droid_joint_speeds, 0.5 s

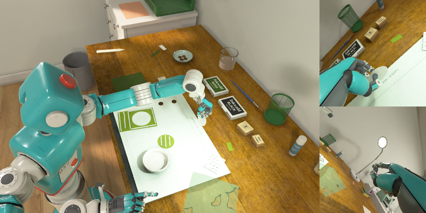R joints 98 59 -69 132 -152 44 -114, 419 -51 141, 65 41 -64, 54 35 76, 0, tips 21 52 62, 19 73 80, 3 26 42, -7 25 39, -14 25 36. L joints 91 54 -36 63 54 -101 45, 446 349 62, -4 -36 -93, -67 -68 29, 0, tips 12 -27 72, 12 -34 72, 4 -29 45, -7 -27 40, -14 -27 36. Torso joints 123. Camera 551 -256 748, -29 62 -73, 91 42 0

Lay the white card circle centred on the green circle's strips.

[0.00, 0.00, 0.00, 0.00, 0.00, 0.00, 0.00, 1.00, 0.000, 0.000, 0.000, 0.000, 0.000, 0.000, 0.000, 0.000, 0.000, 0.000, 0.000, 0.000, 0.000, 0.000, 0.000, 0.09, 0.15, -0.21, 0.43, 0.43, -0.41, 1.05, 1.00, 0.000, 0.000, 0.000, 0.000, 0.000, 0.000, 0.000, 0.000, 0.000, 0.000, 0.000, 0.000, 0.000, 0.000, 0.000, 0.000]
